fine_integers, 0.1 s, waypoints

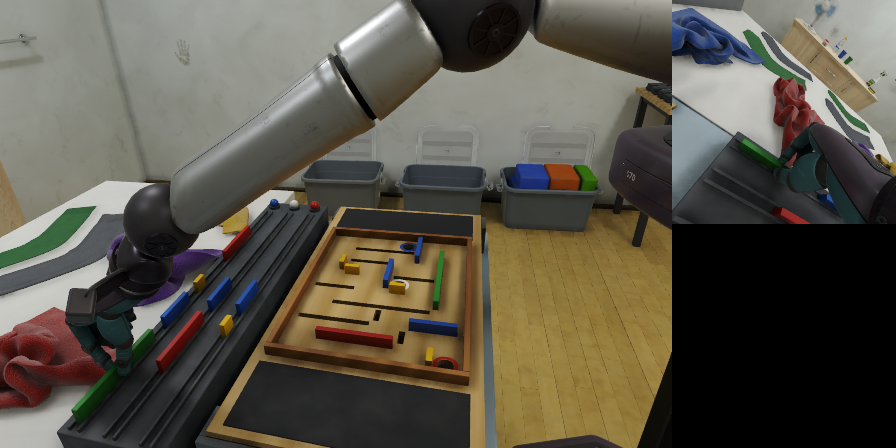R 814 -16 74, 0 0 -100, 93 -37 0, 0, tips 15 38 125, 16 57 126, 7 43 71, -10 40 63, -21 39 57. Base. Camera 561 451 481, -7 -89 -45, -99 11 -6
81351,-1551,7382,-25945,-17642,3,0,1501,3838,12520,1581,5709,12601,665,4325,7054,-960,4037,6264,-2134,3892,5679,0,0,0

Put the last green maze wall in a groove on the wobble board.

81363,-1587,7653,-26035,-17508,-12,19,1579,4598,12323,1676,4965,12394,664,4329,6829,-962,4041,6038,-2031,3993,5556,69,53,0
